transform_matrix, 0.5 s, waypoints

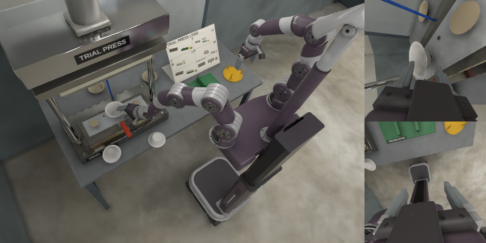R 315 -153 1266, 0 0 -100, 0 -100 0, 94. L 542 486 1014, 70 43 -57, -49 -29 -82, 55. Base. Camera -241 709 2209, 40 -34 -85, -56 -82 7
right matrix: 1.000 0.000 -0.002 0.315 0.000 -1.000 -0.001 -0.153 -0.002 0.001 -1.000 1.266; gripper: 0.094
left matrix: 0.522 -0.489 0.699 0.542 -0.853 -0.295 0.430 0.486 -0.004 -0.821 -0.571 1.014; gripper: 0.055
base: 0.000 0.000 0.000

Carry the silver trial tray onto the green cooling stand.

right matrix: 1.000 0.000 -0.002 0.315 0.000 -1.000 -0.001 -0.153 -0.002 0.001 -1.000 1.267
left matrix: 0.522 -0.487 0.701 0.524 -0.853 -0.294 0.431 0.476 -0.004 -0.823 -0.569 1.027
